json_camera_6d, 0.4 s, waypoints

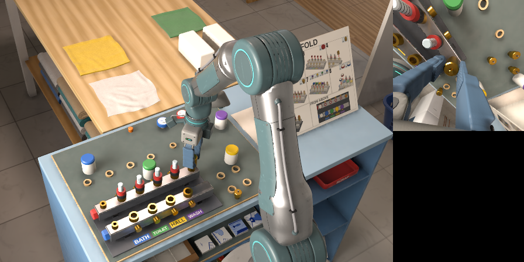R -8 72 1449, -6 71 71, 33 -65 68, 28. Base. Camera 1172, 5 -71 -70
{"arm": {"position": [-0.008, 0.072, 1.449], "rotation": [-0.942, -0.275, 0.194, 0.331, -0.652, 0.682], "gripper": 0.028}, "base": [0.000, 0.000, 0.000]}

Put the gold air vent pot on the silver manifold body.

{"arm": {"position": [0.001, 0.076, 1.446], "rotation": [-0.564, -0.602, 0.565, 0.824, -0.368, 0.430], "gripper": 0.044}, "base": [0.000, 0.000, 0.000]}
